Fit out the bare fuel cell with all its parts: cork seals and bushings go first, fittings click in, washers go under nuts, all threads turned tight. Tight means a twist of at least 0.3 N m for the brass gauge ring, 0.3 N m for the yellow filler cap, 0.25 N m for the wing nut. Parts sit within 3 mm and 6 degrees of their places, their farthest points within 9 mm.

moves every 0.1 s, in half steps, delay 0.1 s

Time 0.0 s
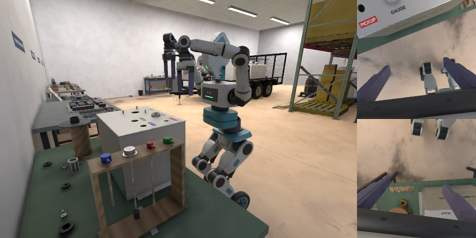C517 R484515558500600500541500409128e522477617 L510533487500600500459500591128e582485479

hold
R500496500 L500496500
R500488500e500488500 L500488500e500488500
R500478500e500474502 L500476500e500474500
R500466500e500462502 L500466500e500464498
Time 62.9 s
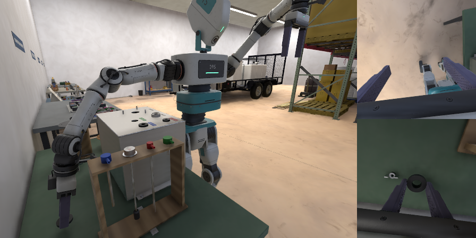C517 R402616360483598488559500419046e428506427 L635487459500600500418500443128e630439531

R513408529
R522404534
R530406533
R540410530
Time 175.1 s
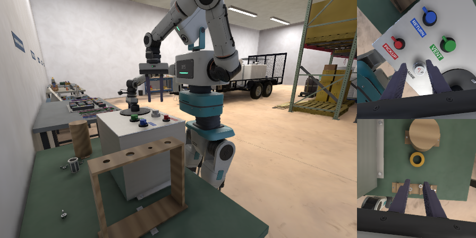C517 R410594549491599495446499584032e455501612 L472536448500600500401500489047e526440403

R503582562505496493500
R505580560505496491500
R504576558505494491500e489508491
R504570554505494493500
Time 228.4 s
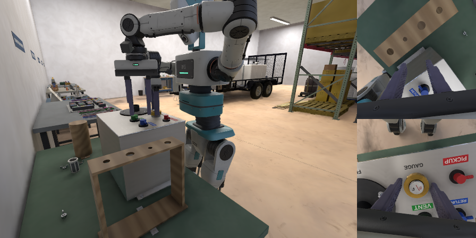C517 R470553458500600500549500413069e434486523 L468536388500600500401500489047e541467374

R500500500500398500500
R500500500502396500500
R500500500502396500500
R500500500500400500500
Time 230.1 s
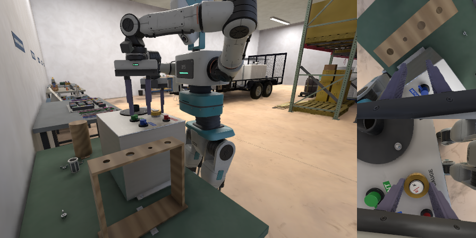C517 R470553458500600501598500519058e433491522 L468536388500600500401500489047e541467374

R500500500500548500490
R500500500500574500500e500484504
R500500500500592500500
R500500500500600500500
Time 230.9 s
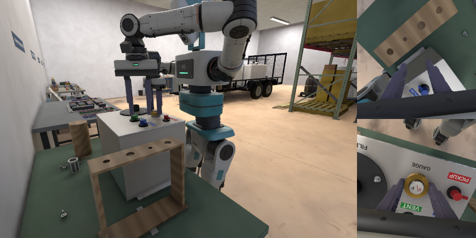C517 R470553458501600500553500415058e434486523 L468536388500600500401500489047e541467374

R500500500500604502500
R500500500500604502500
R500500500502602502500e506478497
R500500500502602502500
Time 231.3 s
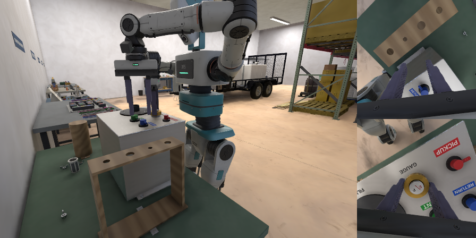C517 R470553458500600500479500402058e434483524 L468536388500600500401500489047e541467374

R500500500502604502500
R500500500502604500500
R500500500502602500500
R500500500502602500500
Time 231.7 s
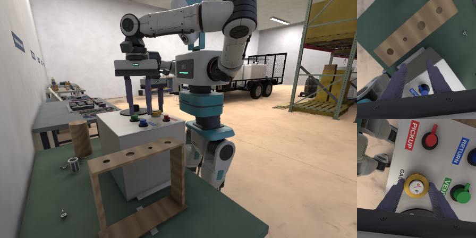C517 R470553458500600500416500445058e435480524 L468536388500600500401500489047e541467374

R500500500502604500500
R500500500502604500500e510472499
R500500500502604500500
R500500500500604500500
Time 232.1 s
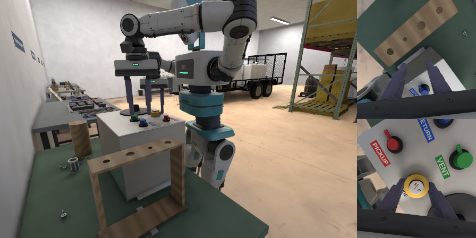C517 R470553458500600500402500519058e437474524 L468536388500600500401500489047e541467374

R500500500500602500500
R500500500500602500500
R500500500500602500500
R500500500500604500500
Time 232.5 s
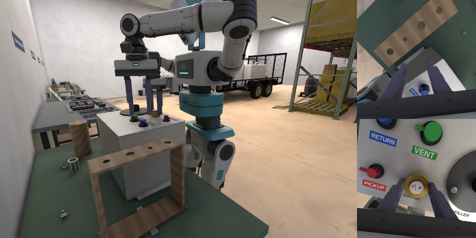C517 R470553458500600500443500582058e439470524 L468536388500600500401500489047e541467374

R500500500500604500500
R500500500500602500500
R500500500500602500500
R500500500500604500500
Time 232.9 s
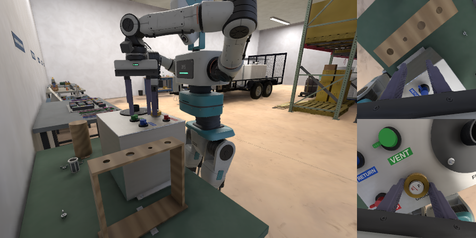C517 R470553458500600500517500599058e441465524 L468536388500600500401500489047e541467374

R500500500500600500500e522468496
R500500500500584500500
R500500500500562500500
R500500500500534500500
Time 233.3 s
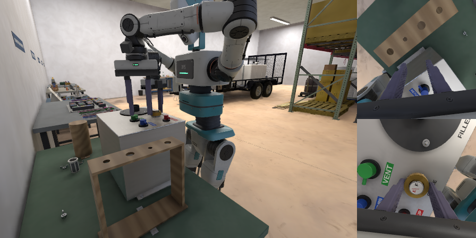C517 R470553458500600500575500566058e445459523 L468536388500600500401500489047e541467374

hold
hold
R500500500500500500511
hold
hold
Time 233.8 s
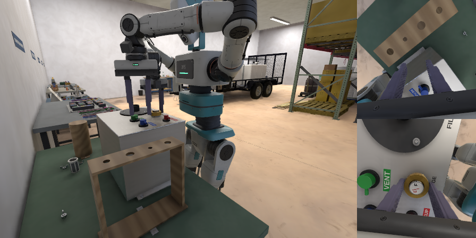C517 R470553458500600500581500558058e445459523 L468536388500600500401500489047e541467374

hold
hold
hold
R500500500500496500500
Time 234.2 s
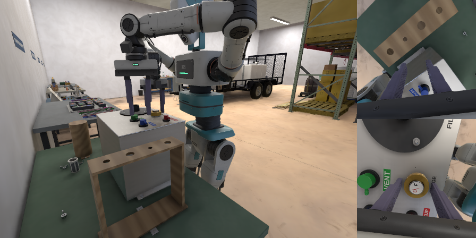C517 R470553458500600500581500558069e445459523 L468536388500600500401500489047e541467374

R500500500500476500500
R500500500500452500500
R500500500500426500500
R500500500500406500500
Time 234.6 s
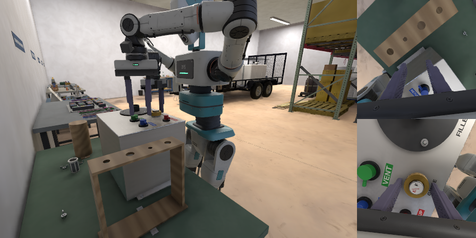C517 R470553458500600500557500582069e443462523 L468536388500600500401500489047e541467374

R500502500500398500500
R500500500500398500500
R500500500500398500500
R500500500500396500500
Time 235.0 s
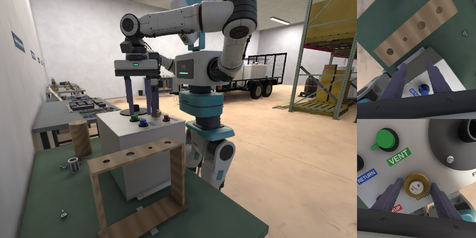C517 R470553458500600500484500599069e440468524 L468536388500600500401500489047e541467374

R500500500500396500500
R500500500500398500500
R500500500500398500500
R500500500500396500500
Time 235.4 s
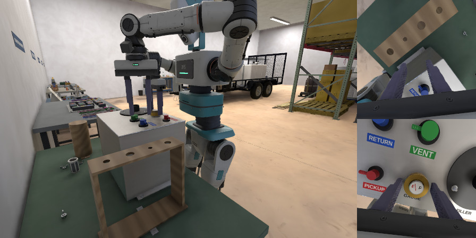C517 R470553458500600500419500559069e437474524 L468536388500600500401500489047e541467374

R500500500500396500500e494516499
R500502500500398500500
R500500500500398498500
R500500500500396498500
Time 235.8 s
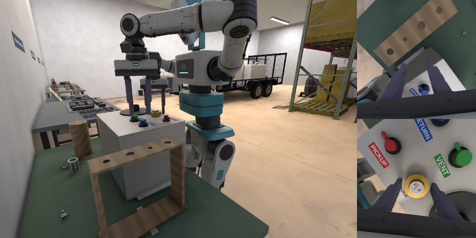C517 R470553458500600500401500486069e435478524 L468536388500600500401500489047e541467374

R500500500500396500500
R502500500500396500500
R500500500500398500500
R500500498500398500500
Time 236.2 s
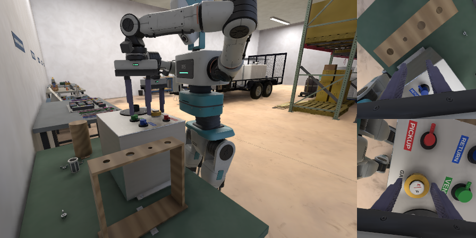C517 R470553458500600500440500420069e434482523 L468536388500600500401500489047e541467374

R500500500500396500500
R500500500500396500500e498510500
R500500500500398500500
R500500500500398500500
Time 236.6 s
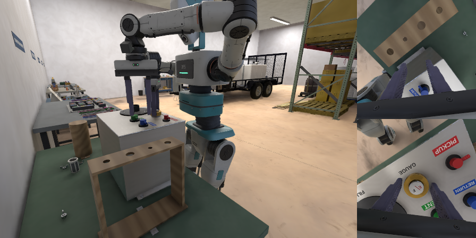C517 R470553458500600500513500401069e434485523 L468536388500600500401500489047e541467374

R500500500500396500500
R500500500500396500500
R500502500502396500500
R500500500500398500500
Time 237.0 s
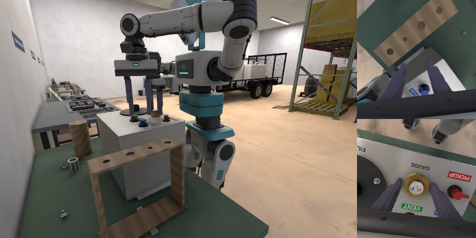C517 R470554458500600501579500439069e433489523 L468536388500600500401500489047e541467374

R500500500500398500500
R500500500500400500500
R500500500500416500500e500500500
R500500500500438500500
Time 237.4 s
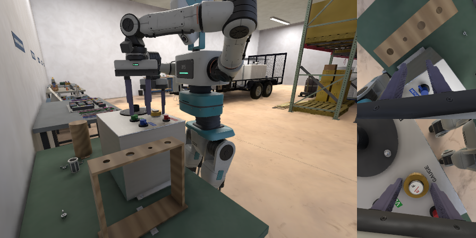C517 R470554458500600500600500505069e433490523 L468536388500600500401500489047e541467374

R500500500500466500500
R500500500500488500500
hold
R500500500500500500460
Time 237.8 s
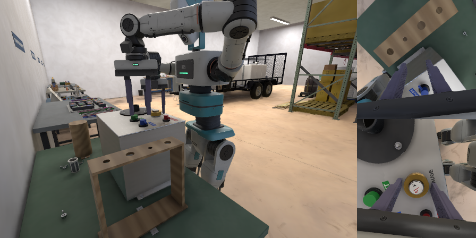C517 R470554458500600500598500521069e433491523 L468536388500600500401500489047e541467374

R500500500500500500460
R500500500500500500460
R500500500500502500460
R500500500500502500490
R500500500500500500490
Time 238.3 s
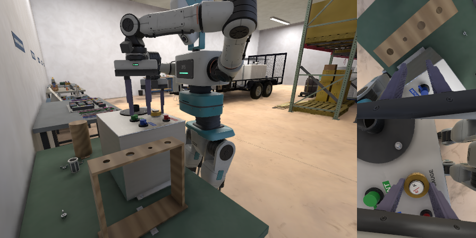C517 R470554458500600500598500520058e433490523 L468536388500600500401500489047e541467374

R500500500500504500490
R500500500500524500500
R500500500500550500500
R500500500500578500500
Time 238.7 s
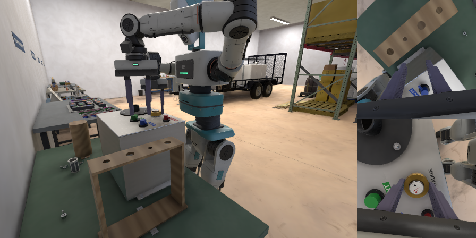C517 R470554458500600500600500508058e433490523 L468536388500600500401500489047e541467374

R500500500500596500500
R500500500500604500500
R500500500500606500500
R500500500500608502500
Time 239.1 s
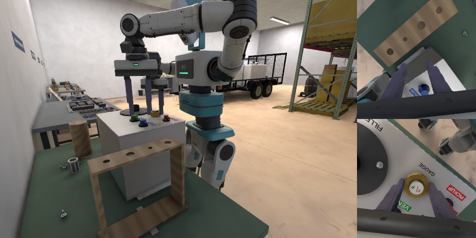C517 R470554458500600500580500440058e433488523 L468536388500600500401500489047e541467374

R502500500500608502500
R502500500500606500500e504480500
R502500500502606500500
R502500500502606500500
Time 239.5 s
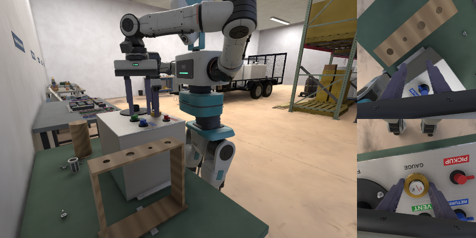C517 R470554458500600500513500401058e434485524 L467536388500600500401500489047e541467374

R502500500502608500500
R502500500502608500500
R502500500502606500500
R502500500502606500500
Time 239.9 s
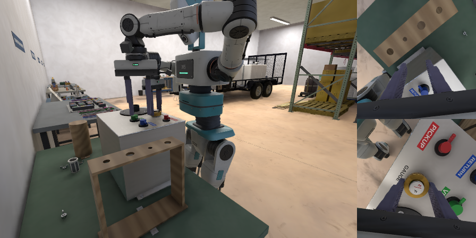C517 R470554458500600500437500422058e434482524 L468536388500600500401500489047e541467374

R502500500502608500500
R502500500502608500500e508476497
R502500500502606500500
R500500498502606500500
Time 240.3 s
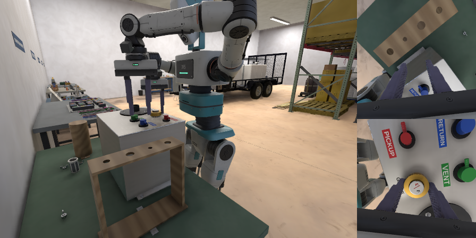C517 R470554458500600500400500491058e436477524 L467536388500600500401500489047e541467374

R500500498500606500500
R500500498500608500500
R500500498500608500500
R500500498500606500500e512472499
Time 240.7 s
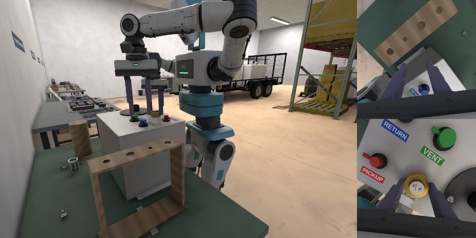C517 R470554458500600500425500566058e437473524 L468536388500600500401500489047e541467374

R500500500500606500500
R500500500500608500500
R500500500500604500500
R500500500500586500500
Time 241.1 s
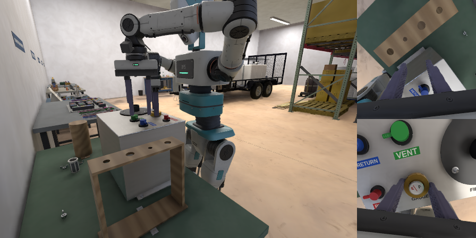C517 R470554458500600500495500600058e440467524 L468536388500600500401500489047e541467374

R500500500500564500500
R500500500500536500500
hold
R500500500500502500500
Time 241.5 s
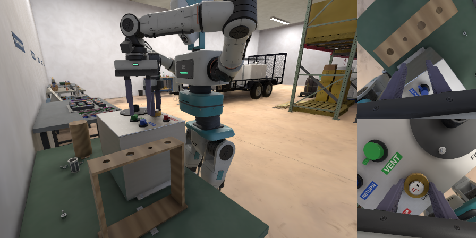C517 R470554458500600500534500594058e441465523 L468536388500600500401500489047e541467374

hold
R500500500500502500500
R500500500500516500500
R500500500500532500500
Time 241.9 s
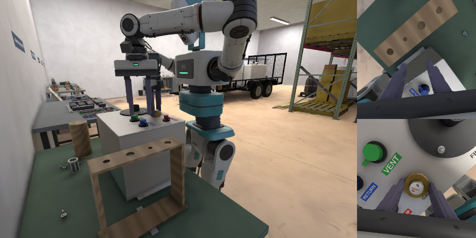C517 R470554458500600500539500592058e441465523 L468536388500600500401500489047e541467374

R500500500500548500500
R500500500500558500500
R500500500500552500500
R500500500500540500500
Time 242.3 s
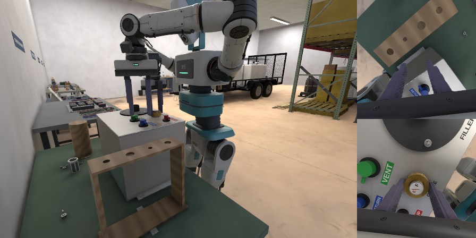C517 R470554458500600500570500571058e443462523 L468536388500600500401500489047e541467374

R500500500500522500500
R500500500500508500500
hold
hold
